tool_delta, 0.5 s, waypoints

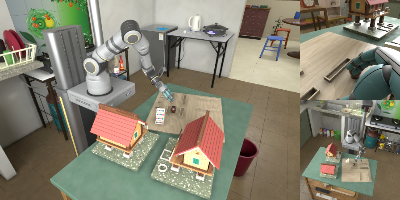R 126 569 969, 70 71 -2, -2 -1 -100, 58, tips 12 4 105, 18 74 106, 3 75 105. Base. Camera 641, 0 52 85, 100 1 0

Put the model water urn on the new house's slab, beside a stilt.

R506533479491490512499t500500500i500500500m500500500 B500500500
